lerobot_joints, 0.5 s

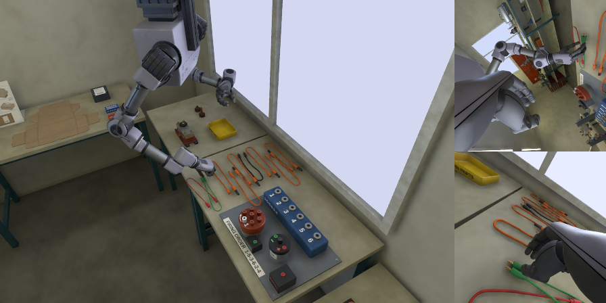R joints -44 8 95 -123 33 107, 136 -140 861, -7 7 -100, 79 61 -1, 19, tips 15 30 124, 22 64 125, 5 64 125, -11 40 67, -27 38 60. L joints -37 22 118 -74 74 -6, 228 92 1167, 67 -74 -10, 74 67 0, 26, tips 15 -27 124, 22 -67 125, 5 -68 125, -11 -40 66, -27 -38 60. Torso joints 758. Base. Camera 581 -1238 1983, -21 74 -64, 97 23 -6
{"right_j1.pos": -44.2, "right_j2.pos": 7.9, "right_j3.pos": 95.4, "right_j4.pos": -123.0, "right_j5.pos": 33.0, "right_j6.pos": 107.1, "right_grip.pos": 20, "right_thumb_x.pos": 15.2, "right_thumb_y.pos": 29.7, "right_thumb_z.pos": 124.2, "right_index_x.pos": 22.0, "right_index_y.pos": 64.3, "right_index_z.pos": 125.4, "right_middle_x.pos": 5.0, "right_middle_y.pos": 63.9, "right_middle_z.pos": 125.3, "right_ring_x.pos": -11.3, "right_ring_y.pos": 40.1, "right_ring_z.pos": 66.5, "right_little_x.pos": -27.0, "right_little_y.pos": 37.6, "right_little_z.pos": 59.9, "left_j1.pos": -37.2, "left_j2.pos": 22.3, "left_j3.pos": 117.8, "left_j4.pos": -73.8, "left_j5.pos": 74.1, "left_j6.pos": -6.5, "left_grip.pos": 27, "left_thumb_x.pos": 15.2, "left_thumb_y.pos": -26.6, "left_thumb_z.pos": 123.9, "left_index_x.pos": 22.3, "left_index_y.pos": -67.1, "left_index_z.pos": 125.3, "left_middle_x.pos": 5.0, "left_middle_y.pos": -67.6, "left_middle_z.pos": 124.9, "left_ring_x.pos": -11.3, "left_ring_y.pos": -40.2, "left_ring_z.pos": 66.4, "left_little_x.pos": -27.0, "left_little_y.pos": -37.6, "left_little_z.pos": 60.0, "t1.pos": 757.7, "forward.pos": 0.0, "left.pos": 0.0, "turn_left.pos": 0.0}

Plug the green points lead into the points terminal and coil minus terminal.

{"right_j1.pos": -43.0, "right_j2.pos": 6.6, "right_j3.pos": 90.2, "right_j4.pos": -118.9, "right_j5.pos": 30.8, "right_j6.pos": 100.5, "right_grip.pos": 20, "right_thumb_x.pos": 15.3, "right_thumb_y.pos": 29.6, "right_thumb_z.pos": 124.3, "right_index_x.pos": 22.0, "right_index_y.pos": 63.7, "right_index_z.pos": 125.9, "right_middle_x.pos": 5.0, "right_middle_y.pos": 63.6, "right_middle_z.pos": 125.5, "right_ring_x.pos": -11.3, "right_ring_y.pos": 39.9, "right_ring_z.pos": 66.9, "right_little_x.pos": -27.0, "right_little_y.pos": 37.6, "right_little_z.pos": 59.9, "left_j1.pos": -37.3, "left_j2.pos": 22.3, "left_j3.pos": 117.8, "left_j4.pos": -73.7, "left_j5.pos": 74.1, "left_j6.pos": -6.5, "left_grip.pos": 27, "left_thumb_x.pos": 15.3, "left_thumb_y.pos": -26.4, "left_thumb_z.pos": 124.0, "left_index_x.pos": 22.2, "left_index_y.pos": -67.3, "left_index_z.pos": 125.3, "left_middle_x.pos": 5.0, "left_middle_y.pos": -67.7, "left_middle_z.pos": 124.9, "left_ring_x.pos": -11.3, "left_ring_y.pos": -40.9, "left_ring_z.pos": 66.0, "left_little_x.pos": -27.0, "left_little_y.pos": -37.6, "left_little_z.pos": 60.1, "t1.pos": 757.7, "forward.pos": 0.0, "left.pos": 0.1, "turn_left.pos": 0.0}
